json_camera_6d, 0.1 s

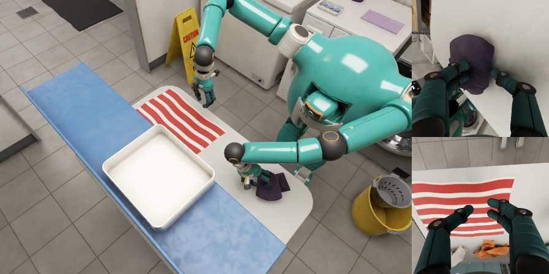R -13 -155 1104, -3 55 83, 71 59 -37, 24, tips 0 -21 145, 12 20 147, -12 20 147. L 217 185 1033, 51 56 65, -84 15 52, 35, tips 0 26 146, 12 -26 147, -12 -26 146. Base. Camera 1809, 2 -55 -83
{"right": {"position": [-0.013, -0.155, 1.104], "rotation": [0.699, -0.586, 0.409, 0.714, 0.594, -0.370], "gripper": 0.024, "thumb": [0.000, -0.021, 0.145], "index": [0.012, 0.020, 0.147], "middle": [-0.012, 0.020, 0.147]}, "left": {"position": [0.217, 0.185, 1.033], "rotation": [-0.194, 0.813, -0.549, -0.838, 0.153, 0.523], "gripper": 0.035, "thumb": [0.000, 0.026, 0.146], "index": [0.012, -0.026, 0.147], "middle": [-0.012, -0.026, 0.146]}, "base": [0.000, 0.000, 0.000]}

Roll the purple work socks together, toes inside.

{"right": {"position": [-0.013, -0.155, 1.104], "rotation": [0.699, -0.585, 0.410, 0.714, 0.594, -0.370], "gripper": 0.024, "thumb": [0.000, -0.021, 0.146], "index": [0.012, 0.020, 0.147], "middle": [-0.012, 0.020, 0.147]}, "left": {"position": [0.219, 0.186, 1.033], "rotation": [-0.194, 0.813, -0.548, -0.838, 0.153, 0.524], "gripper": 0.027, "thumb": [0.000, 0.021, 0.146], "index": [0.012, -0.021, 0.147], "middle": [-0.012, -0.022, 0.146]}, "base": [0.000, 0.000, 0.000]}
